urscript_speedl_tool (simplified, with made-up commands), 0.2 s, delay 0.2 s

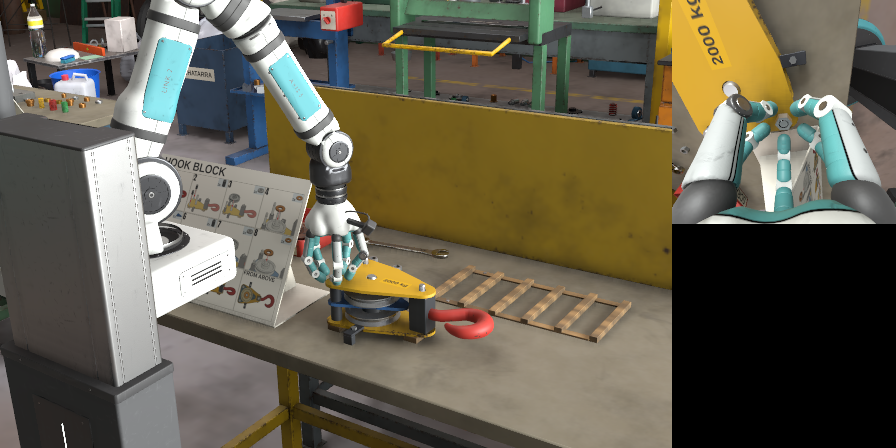R -32 715 1623, 0 100 0, -98 0 18, 36, tips 0 -26 147, 25 -8 147, 15 21 146, -15 21 146, -25 -8 147. Base. Camera 833, -1 35 94, 100 4 0

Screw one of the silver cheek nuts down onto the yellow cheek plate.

speedl(in_tool([0.001, 0.004, 0.001, -0.04, -0.03, -0.26]), a=5)
rq_move(197)
set_thumb([0.000, 0.000, 0.000])
set_index([0.000, 0.000, 0.000])
set_middle([0.000, 0.000, 0.000])
set_ring([0.000, 0.000, 0.000])
set_little([0.000, 0.000, 0.000])
set_base([0.000, 0.000, 0.00])
